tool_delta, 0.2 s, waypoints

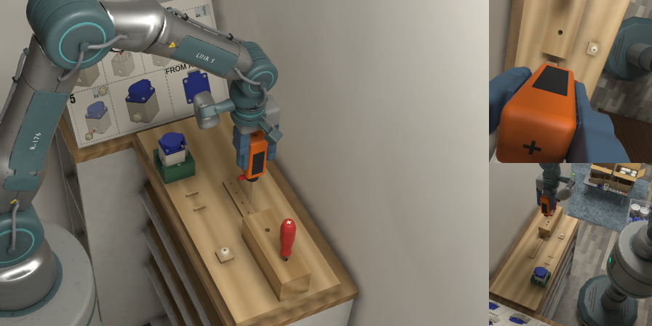R 52 1211 1115, -1 100 3, -90 1 -43, 41. Base. Camera 1503, 3 74 67, 100 -4 0

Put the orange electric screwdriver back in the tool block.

R540486509500501496490 B500500500
